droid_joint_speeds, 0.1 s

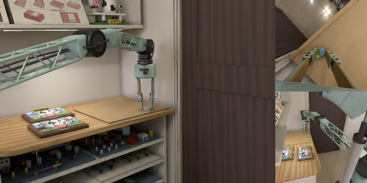R joints -18 74 25 0 81 -22, 1084 347 41, 0 0 -100, -65 76 0, 43. Torso joints 7. Base. Camera 8 -885 425, 62 76 -18, 77 -64 -3

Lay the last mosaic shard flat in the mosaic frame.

[-0.01, 0.01, -0.12, 0.00, 0.12, 0.01, 0.81, 0.000, 0.000, 0.000, 0.00]
